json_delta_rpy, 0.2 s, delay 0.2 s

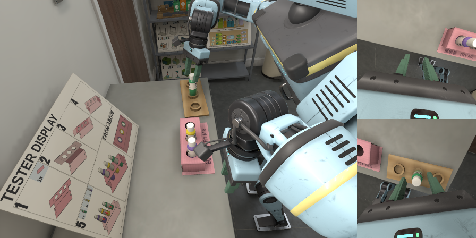R 432 -166 115, 22 13 -97, 51 -86 0, 54. L 362 320 141, 15 0 -99, 3 -100 0, 36. Base. Camera 437 568 594, 7 -71 -70, -100 -1 -9

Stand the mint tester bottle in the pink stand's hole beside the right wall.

{"right": {"position": {"x": 0.0, "y": 0.2, "z": -9.6}}}
